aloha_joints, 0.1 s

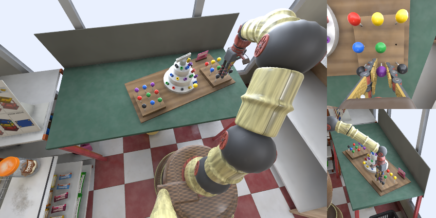R joints 26 14 27 78 0 60 -44, 589 -268 86, 0 0 -100, 31 -95 0, 21. Torso joints 29. Camera 42 181 722, 46 -5 -88, -11 -99 0
[0.450, 0.247, 0.478, 1.368, 0.001, 1.039, -0.771, 0.16, 0.029]

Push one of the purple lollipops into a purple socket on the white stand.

[0.466, 0.241, 0.433, 1.335, 0.055, 1.133, -0.805, 0.10, 0.029]
